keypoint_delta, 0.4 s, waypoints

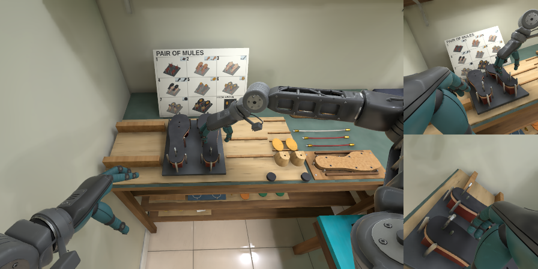R 53 535 423, -1 100 6, -100 -1 3, 63, tips 15 8 124, 23 86 126, 6 86 125, -10 40 66. L -165 416 151, 37 91 18, 2 18 -98, 96, tips 15 12 123, 21 -106 124, 4 -106 125, -13 -107 122. Head -46 50. Camera 1523, 0 77 64, 100 0 0

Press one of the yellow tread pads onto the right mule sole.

R508499501491499501510500500t500505500i500496500m500495500r500500500 L500500500499500500499500500 E501500
